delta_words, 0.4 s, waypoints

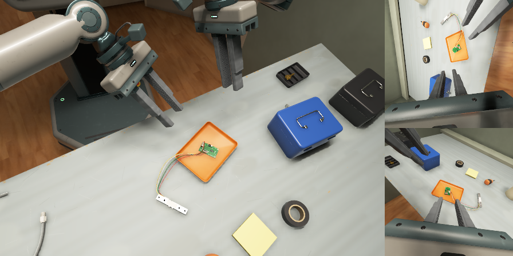R -3 507 306, 64 69 -32, -42 -3 -91, 40. L 132 438 357, 29 85 -44, -60 52 61, 22. Camera 621, 8 88 47, 100 -9 0

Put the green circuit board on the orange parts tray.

R left 8 up 7 away 4 tipaway 0 L right 0
